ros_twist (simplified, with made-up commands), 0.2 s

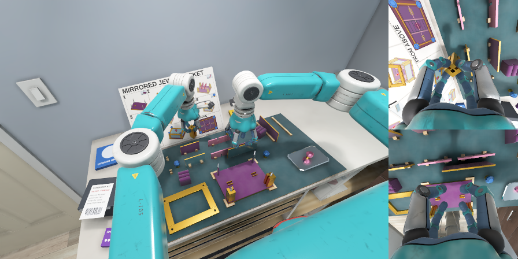R 456 -67 141, 0 0 -100, -80 -61 0, 38, tips 0 -26 123, 25 0 123, 0 26 123, -25 0 123. L 616 62 117, 6 -8 -99, -88 -47 -2, 16, tips 0 14 123, 15 0 123, 0 -15 123, -15 0 123. Base. Camera 93 191 611, 71 -19 -68, -33 -94 -9

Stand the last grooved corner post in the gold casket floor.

right_twist: {linear: {x: 0.197, y: -0.157, z: -0.002}, angular: {x: 0.01, y: 0.03, z: 1.29}}
right_gripper: {position: 0.038}
right_thumb: {thumb_x: 0.000, thumb_y: 0.000, thumb_z: 0.000}
right_index: {index_x: 0.000, index_y: 0.000, index_z: 0.000}
right_middle: {middle_x: 0.000, middle_y: 0.000, middle_z: 0.000}
right_ring: {ring_x: 0.000, ring_y: 0.000, ring_z: 0.000}
left_twist: {linear: {x: -0.184, y: -0.033, z: 0.137}, angular: {x: 0.06, y: 0.04, z: -0.57}}
left_gripper: {position: 0.001}
left_thumb: {thumb_x: 0.000, thumb_y: 0.000, thumb_z: 0.000}
left_index: {index_x: 0.000, index_y: 0.000, index_z: 0.000}
left_middle: {middle_x: 0.000, middle_y: 0.000, middle_z: 0.000}
left_ring: {ring_x: 0.000, ring_y: 0.000, ring_z: 0.000}
cmd_vel: {linear: {x: 0.000, y: 0.000}, angular: {z: 0.00}}
